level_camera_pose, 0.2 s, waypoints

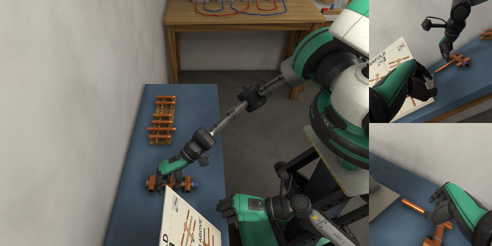R -86 785 488, -15 91 -38, -98 -20 -8, 14, tips 15 26 124, 15 67 125, 7 44 65, -10 42 57, -22 41 52. L 98 761 402, -54 83 14, 84 55 -4, 13, tips 15 -27 124, 15 -67 125, 6 -44 74, -10 -40 66, -21 -39 60. Base. Camera 837, -2 69 72, 100 3 0
R478696372485591462402480492014t500500500i500500500m500500500r500500500l500500500 L525690350446583514584555496013t500500500i500500500m500500500r500500500l500500500 B500500500

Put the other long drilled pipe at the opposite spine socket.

R477691383484594470408475471023t500494500i501506500m500500506r500499504l501499504 L525690350446583514584555496014t500501500i500499500
